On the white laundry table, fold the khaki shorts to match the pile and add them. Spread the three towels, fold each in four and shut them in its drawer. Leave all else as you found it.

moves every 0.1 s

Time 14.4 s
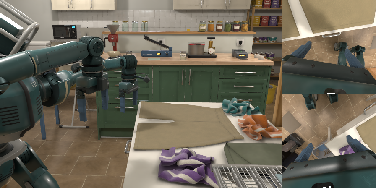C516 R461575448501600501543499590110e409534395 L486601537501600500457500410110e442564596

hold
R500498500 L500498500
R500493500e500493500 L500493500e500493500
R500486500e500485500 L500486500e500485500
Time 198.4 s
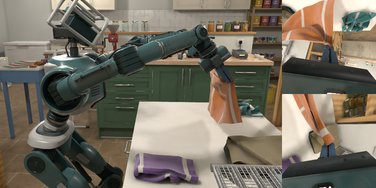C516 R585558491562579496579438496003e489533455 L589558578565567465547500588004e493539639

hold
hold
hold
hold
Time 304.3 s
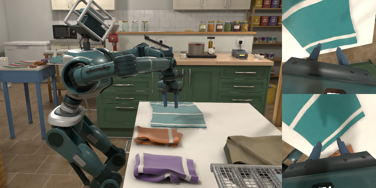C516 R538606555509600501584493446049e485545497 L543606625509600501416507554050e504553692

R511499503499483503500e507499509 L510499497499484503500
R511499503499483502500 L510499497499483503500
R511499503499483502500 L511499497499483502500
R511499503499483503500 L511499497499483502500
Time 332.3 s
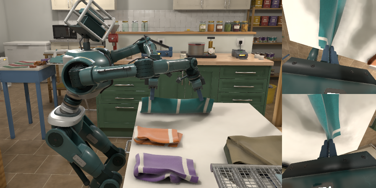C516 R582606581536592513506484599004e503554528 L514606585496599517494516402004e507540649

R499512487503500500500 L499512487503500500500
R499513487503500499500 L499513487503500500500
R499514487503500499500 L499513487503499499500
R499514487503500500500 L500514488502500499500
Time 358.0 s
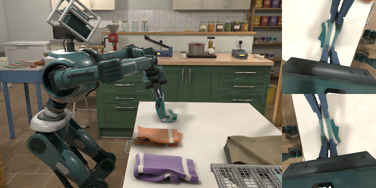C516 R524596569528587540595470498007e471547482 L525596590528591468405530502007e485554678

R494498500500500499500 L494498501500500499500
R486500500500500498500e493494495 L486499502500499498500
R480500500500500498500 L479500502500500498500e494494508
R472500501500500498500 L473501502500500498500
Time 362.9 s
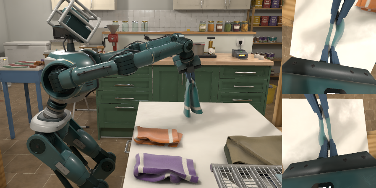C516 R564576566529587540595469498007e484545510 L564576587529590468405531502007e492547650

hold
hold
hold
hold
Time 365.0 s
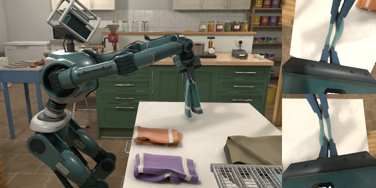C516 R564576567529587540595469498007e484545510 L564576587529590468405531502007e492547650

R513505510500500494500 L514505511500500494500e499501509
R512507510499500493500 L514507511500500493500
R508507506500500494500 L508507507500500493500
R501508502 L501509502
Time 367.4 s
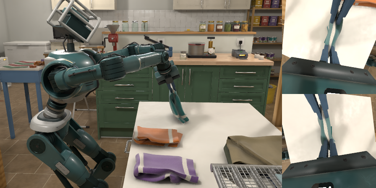C516 R541588565535584540593462498007e473545486 L541588586535588468407537502007e488550670

R486505499 L486505500
R486506499 L487506500
R486507499 L487507500
R487507499 L486507500
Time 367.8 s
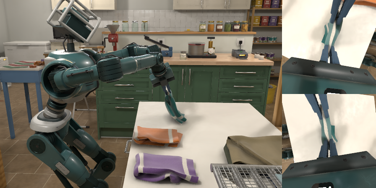C516 R534591565535585540593462498007e471545482 L535591585535588468407538502007e487551672

R487507499e495498495 L486508500
R486508499e495498495 L487508501
R487508500 L488508501
R493506500 L493505501
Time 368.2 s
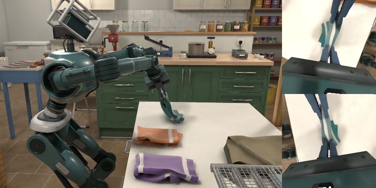C516 R528594565535585540593462498007e469545480 L529594585535588468407538502007e487552674

R498502499
L500500500
hold
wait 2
R494505500 L494505501
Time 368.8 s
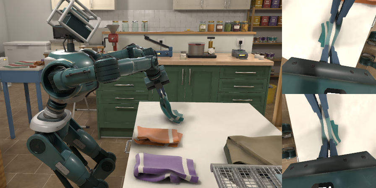C516 R528595565535585540593462498007e469545479 L529594585535588468407538502007e487552674

R489510500 L489510501500500499500e498500504
R487512500500500499500 L487512501
R487512500 L487512502500500499500
R487512500500500499500 L487513502500500499500
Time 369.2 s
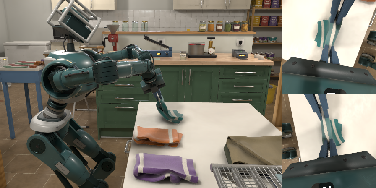C516 R523599565536584540592462498007e467547477 L523599586536588468408539502007e486553676

R488512500499500498500 L488512501
R488512500 L488512501501500498500
R488513500500500499500 L488512502
R488513500500500499500 L489512502500500499500
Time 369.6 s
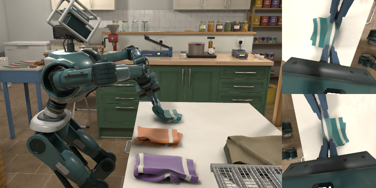C516 R518604565537584540592460498007e466549476 L519604586538587468409540502007e485555678

R489512500500500498500 L489513501500500498500
R489512500 L489512501
R489513500500500498500e499502499 L489512501500500498500
R489513500 L490513502
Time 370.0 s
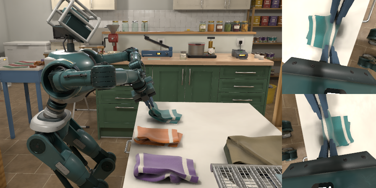C516 R513610565540582540590457498007e466550474 L513610586540586468410543502007e485558679

R489512500499500498500 L490512502501499498500
R489512500 L490512501501500498500
R489512499500501498500 L489512501500500498500
R489513500500500498500 L488512502500500498500
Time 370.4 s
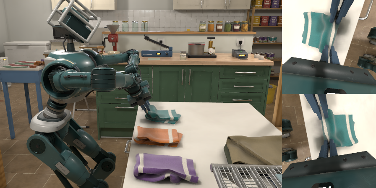C516 R509615566541582540589455498007e466553474 L509615586542585468411545502007e485561679

R488513500500500498500 L488513502500500498500e500504500
R488512500500500498500 L488513501500500497500
R488512500499500498500 L488511501
R492507500499500498500 L493507501501499499500
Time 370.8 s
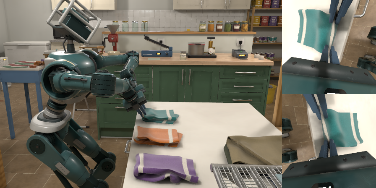C516 R503621566544580540588452499007e466558473 L503621587545583467412548502007e486564679

L498502501
hold
hold
R500501499500500500505 L500500501500500500505
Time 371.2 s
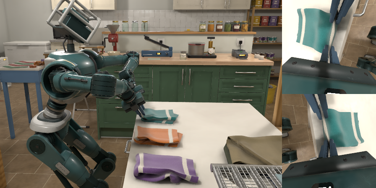C516 R502621566545580540587451499007e466558473 L502622587545583468412548501007e486564678

hold
R499501499500501501511 L500500501501500499506
R499500500 L499500500
R498500501500500500508 L498500499500500500508
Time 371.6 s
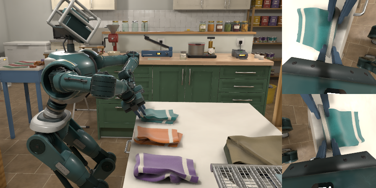C516 R502622566545580540588452498022e465558473 L502622587546583468413549502022e486564678

R497500501 L497500500
R497500500500500500504 L497499500500500501504
R496497500500500501500 L496497500500500502500
R494494500500500503503 L494494500500500502503
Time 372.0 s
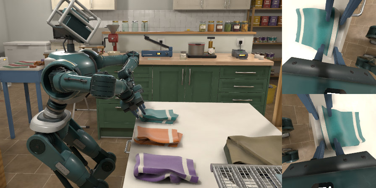C516 R500621566544580540588453498033e465558472 L500621587544584468412547502033e486564678

R493491500500500503500e498488499 L493491501500500503500
R494488500500500504500 L494488501500500504500
R496487500500500505500 L496487500500500505500
R498486500500500507500 L498486499500500507500
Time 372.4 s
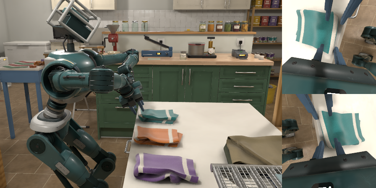C516 R498616566538583540591459498033e464553472 L498616587538587468409541502033e485561679

R500484500500500508500 L500484500500500508500
R501482500500500507500 L501482500500500507500
R502480500500500507500 L502480500500500507500
R503480500500500507500 L503480499500500507500
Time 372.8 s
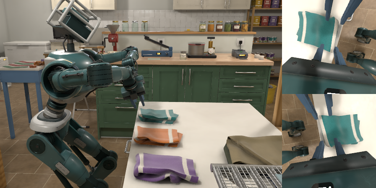C516 R498607566529587540595470498033e463548472 L499607587528591468405530502033e484556680

R502488501500500505500 L502488500500500504500
R500496501 L500496500
R500500500
hold
hold
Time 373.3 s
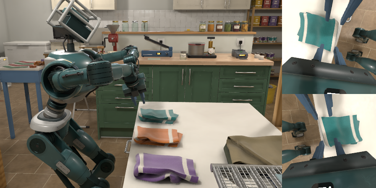C516 R498605566526588540596473498033e463547473 L499605587526591468404528502033e484555680

B499499500
B498496500
B496492500
B494489500
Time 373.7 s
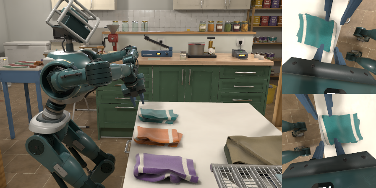C516 R497605565526588540596473498033e462547471 L498605586526591468404528502033e483555678

B492486500
L500500500 B490483500
B489480500
B487478500
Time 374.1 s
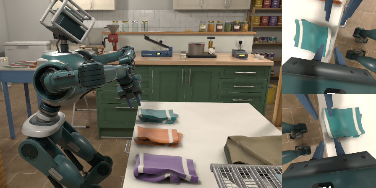C516 R493605557526588540596473498033e458547464 L493605578526591468404528502033e479555671

B486476500
L500500500 B485473500
B483471500
B482469500
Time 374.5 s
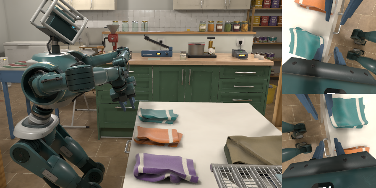C516 R485605546526588540596473498033e450547453 L486605567526591468404528502033e471555660

B482467500
B481466500
B480465500
B479463500
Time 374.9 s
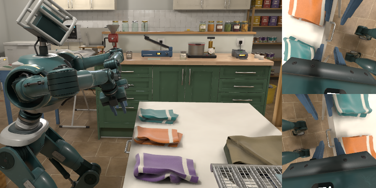C516 R476605531526588540596473498033e441547438 L476605552526591468404528502033e462555645

B478462500
B478462500
B478462500
B478461501
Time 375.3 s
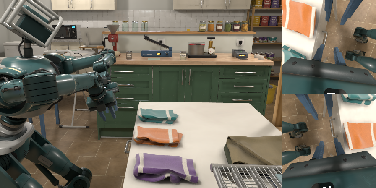C516 R464605513526588540596473498033e430547422 L464605534526591468404528502033e451555629

B478461501
B479462500
B479463500
B480465500
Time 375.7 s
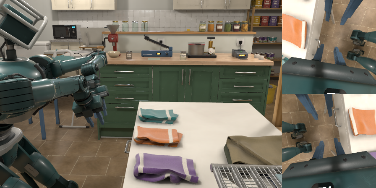C516 R455605498526588540596473498033e420547405 L455605519526591468404528501033e440555612

B480466500
B481466500
B482468500
B483470500
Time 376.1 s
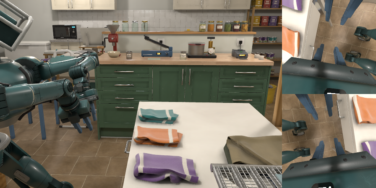C516 R444605482526588540596473498033e410547391 L445605503526591468404528501033e431555598

B484472500
B485474500
B487477500
B488480500
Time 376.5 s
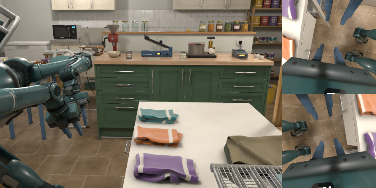C516 R437605472526588540596473498033e403547380 L438605493526591468404528501033e424555586

B490482500
B491485500
B493488500
B495491500
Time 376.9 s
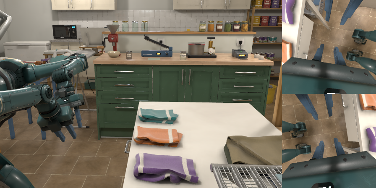C516 R433605466526588540596473498033e399547373 L434605487526591468404528501033e420555580

B497494500
hold
hold
hold
